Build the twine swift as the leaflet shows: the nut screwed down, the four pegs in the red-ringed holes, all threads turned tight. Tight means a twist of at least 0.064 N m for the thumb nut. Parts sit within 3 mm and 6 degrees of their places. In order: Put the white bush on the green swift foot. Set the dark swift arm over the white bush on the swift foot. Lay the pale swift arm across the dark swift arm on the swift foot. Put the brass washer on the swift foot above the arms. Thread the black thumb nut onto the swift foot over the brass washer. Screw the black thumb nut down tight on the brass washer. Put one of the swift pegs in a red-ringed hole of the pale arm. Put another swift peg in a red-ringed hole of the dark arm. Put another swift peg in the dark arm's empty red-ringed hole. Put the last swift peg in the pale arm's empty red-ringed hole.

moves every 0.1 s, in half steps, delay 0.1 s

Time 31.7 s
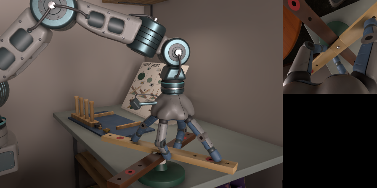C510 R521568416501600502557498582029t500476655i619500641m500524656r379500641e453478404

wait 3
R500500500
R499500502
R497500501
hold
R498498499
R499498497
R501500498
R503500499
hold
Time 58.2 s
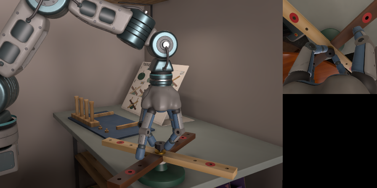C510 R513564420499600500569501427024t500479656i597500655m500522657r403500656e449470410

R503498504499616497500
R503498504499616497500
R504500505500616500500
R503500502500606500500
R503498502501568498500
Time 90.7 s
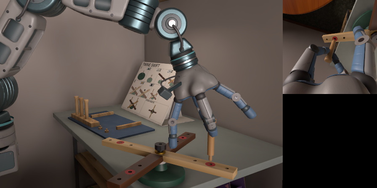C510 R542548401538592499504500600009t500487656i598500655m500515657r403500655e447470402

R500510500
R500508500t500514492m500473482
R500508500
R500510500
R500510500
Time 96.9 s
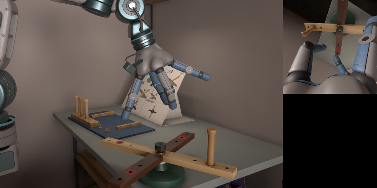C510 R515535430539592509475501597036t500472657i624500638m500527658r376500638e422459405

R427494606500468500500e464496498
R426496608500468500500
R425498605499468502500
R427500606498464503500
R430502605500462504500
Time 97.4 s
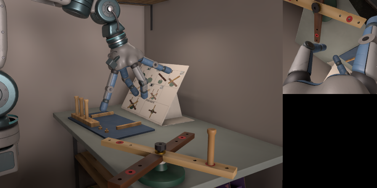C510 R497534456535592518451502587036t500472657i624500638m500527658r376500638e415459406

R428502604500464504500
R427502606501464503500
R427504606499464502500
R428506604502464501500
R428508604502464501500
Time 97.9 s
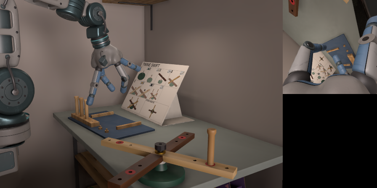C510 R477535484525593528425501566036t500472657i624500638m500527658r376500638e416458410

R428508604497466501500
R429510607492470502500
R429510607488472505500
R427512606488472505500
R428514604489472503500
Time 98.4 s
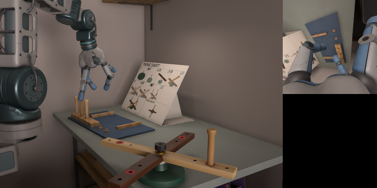C510 R456538515514595527408502538036t500472657i624500638m500527658r376500638e423459432

R430514605491472504500
R431516603490474506500e508522601
R436522597493474505500
R455538571495482504500
R475550548499490502500
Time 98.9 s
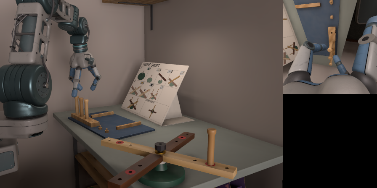C510 R439543539505598521401501517036t500472657i624500638m500527658r376500638e425463454

R491544525
R500530509
R501516503
hold
hold
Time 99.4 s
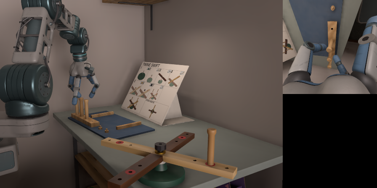C510 R437552544504598521401501515036t500472657i624500638m500527658r376500638e425466462

hold
hold
R501518503499500502500
R501536507
R501544510
R501540510
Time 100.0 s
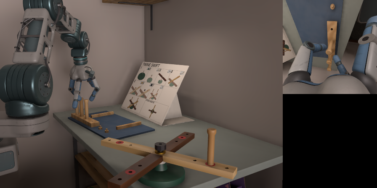C510 R438558545503598520401500515036t500472657i624500638m500527658r376500638e426468465

R501532507502500501500
R502524505t500506500m500494500
R501514503t500512500m500488500
R500508500t500512500m500488500
Rt500507500m500493500
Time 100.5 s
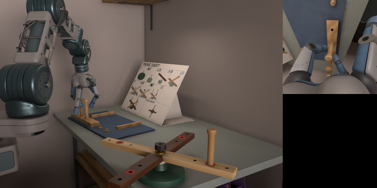C510 R438564547503598521401499515020t500481658i624500638m500520658r376500638e427470468

Rt500505497i499500501m500491496r501500501
Rt500511494i496500503m500482490r504500503
Rt500517490i493500506m500474483r507500506
R502496501i493500506r507500506
R500478500i493500505r507500505
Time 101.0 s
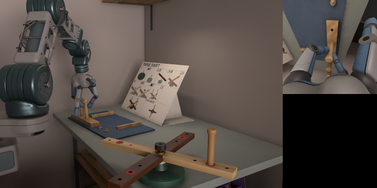C510 R438564547503598521401500515010t500486656i618500643m500515656r382500643e427470468

R501456498i493500505m500476485r507500505
R506440481500504500500i493500505r507500505
R515436458498506499500i493500505r507500505
R528448422498512499500i493500505r507500505
R538466395500518500500i493500504r507500504
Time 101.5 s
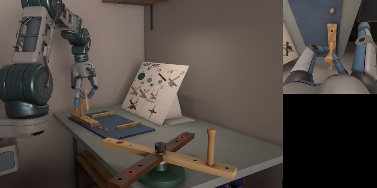C510 R441550538504598521402500520010t500486656i608500651m500515656r392500651e426464456

R544474380499520502500
R544476376497520501500
R543478378498520499500i497500501r504500502
R543480378500522500500i496500502r504500502
R544482376499524502500
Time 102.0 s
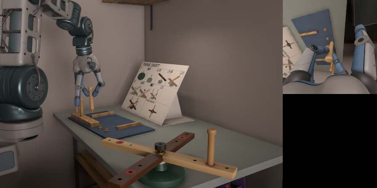C510 R453543505508598520408500538009t500486656i601500654m500515656r399500654e423459427

R544482376497528501500i496500502r503500501
R543484378497532501500
R545486379497538501500
R546486377497540501500
R546488377497538501500
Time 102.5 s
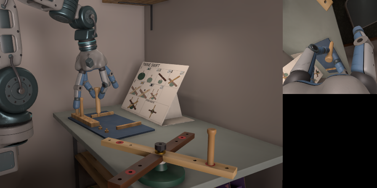C510 R464540475513598517422500562009t500486656i598500656m500515656r402500655e415458409

R543490378498538499500
R543490378498540499500
R543492378500540500500e470498472
R546494377500540500500
R544496376497542501500
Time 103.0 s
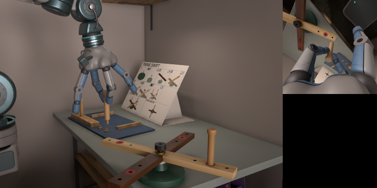C510 R476537442517598511449499586009t500486656i597500656m500515656r402500655e404459398

R547498380497544501500
R547500380498544499500
R546500377498544499500
R543502378498542499500
R543506387499540497500
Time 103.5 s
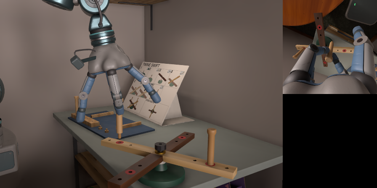C510 R489537405520598502490500600009t500486656i597500656m500515656r402500655e406458397

R532526415499530497500
R519546449498518499500
R510546478498510499500
R503534495
R499518502
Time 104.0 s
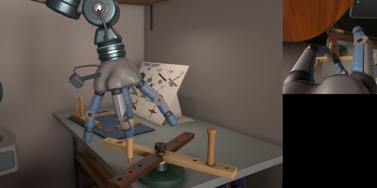C510 R494545391520598499507500600009t500486656i597500656m500515656r402500655e412459395

hold
hold
hold
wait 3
R502502501
R502506501
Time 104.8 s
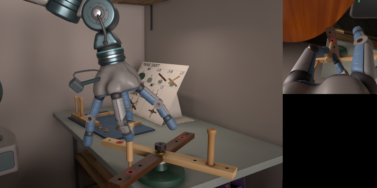C510 R494547392521598499507500600009t500486656i597500656m500515656r402500655e412459395

R502510501
R500512500
R500512500
R500512500
R499510502
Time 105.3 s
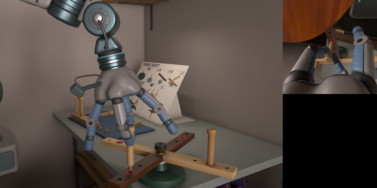C510 R494550392521598499507500600009t500486656i597500656m500515656r402500655e414459395

R499510502
R500510500
R500512500
R500510500
hold
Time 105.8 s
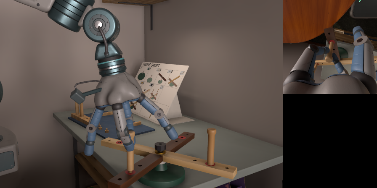C510 R494553392521598499507500600009t500486656i597500656m500515656r402500655e415459395

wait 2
R500502500t500508496m500487493
Rt500501500m500501500
Rt500498500m500502500
Rt500496500m500504500
Rt500493500i508500496m500505500r493500496
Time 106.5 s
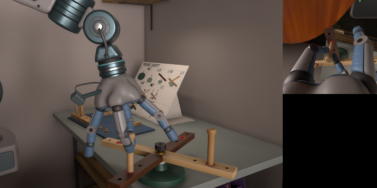C510 R494553392521598499507500600013t500485657i597500656m500517657r402500655e415459395

Rt500493500i515500491m500506500r484500491
Ri518500489m500504500r482500489
Rt500498500i514500490
Rt500499501i512500491r489500492
R500496500t500500501i509500493r491500493
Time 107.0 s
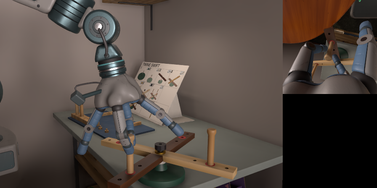C510 R494553392521598499507500600027t500477657i614500646m500523657r385500646e415459395

R495478502i506500495e483500493
R488454505t500496500i503500497m500504500
R482430515
R479418537500496500500r499500499
R476428571501478498500
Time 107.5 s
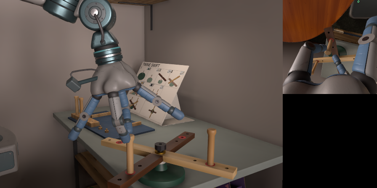C510 R492544393521598499507500600033t500474657i624500639m500526657r377500639e409459395

R475450601501462498500
R479474619501456498500
R481490627502456497500
R479496628504458497500
R475498626503460495500
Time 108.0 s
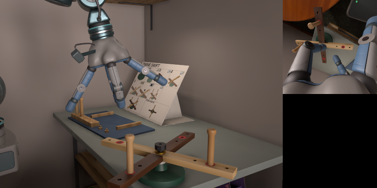C510 R485532423523597507472500596035t500472657i624500638m500527657r376500638e402459397

R473500625503460495500
R470500623502460497500
R465500623501462498500
R464502622500464500500
R459504622502464501500
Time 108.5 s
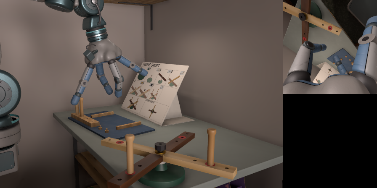C510 R478532453522596515443500582035t500472657i624500638m500527657r376500638e407459400

R456506620502464501500
R452506618502464501500
R452508618503464499500
R451508617503464499500
R447510615503466499500
